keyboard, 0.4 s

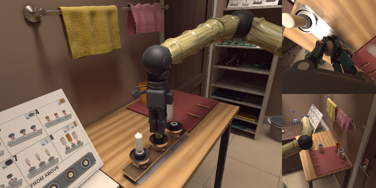R 38 363 536, 0 100 0, 30 0 95, 21. Camera 1315, -2 41 91, 100 6 0

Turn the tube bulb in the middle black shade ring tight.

> e41 x9
